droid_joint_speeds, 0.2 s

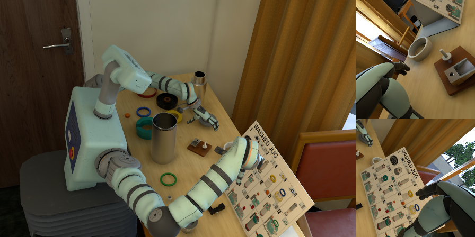R joints 86 107 -39 98 145 -96 24, 489 -386 346, 0 0 -100, 88 47 -1, 81, tips 13 -10 103, 18 89 104, 3 90 105. L joints 62 55 -41 111 80 -82 49, 564 133 56, 0 0 -100, -82 57 0, 81, tips 13 27 93, 18 -106 93, 3 -107 94. Torso joints 136. Base. Camera -42 -1066 1290, 28 69 -67, 95 -31 7

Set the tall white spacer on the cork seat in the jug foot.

[0.00, 0.00, 0.00, 0.00, 0.00, 0.00, 0.00, 0.00, 0.000, 0.000, 0.000, 0.000, 0.000, 0.000, 0.000, 0.000, 0.000, 0.46, -0.64, -0.21, -0.82, 0.00, 0.06, -0.50, 0.00, 0.000, 0.000, 0.000, 0.000, 0.000, 0.000, 0.000, 0.000, 0.000, 0.000, 0.000, 0.000, 0.00]
